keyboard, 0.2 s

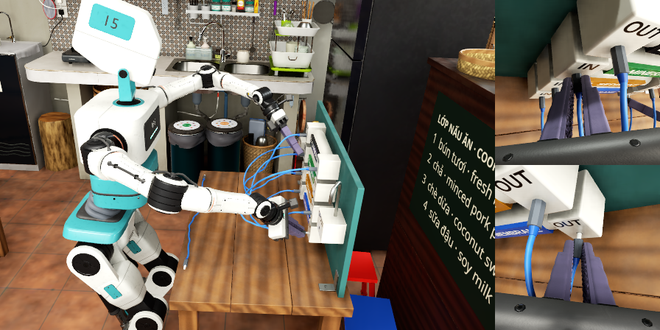R 211 813 1160, 59 66 47, 0 58 -82, 12. L 224 652 1452, 57 68 -47, 0 -57 -82, 11. Base. Camera 885, 2 44 90, 100 -4 0

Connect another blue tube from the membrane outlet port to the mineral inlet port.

R> d1 x12 L> d2 f3 s1 l2 x11
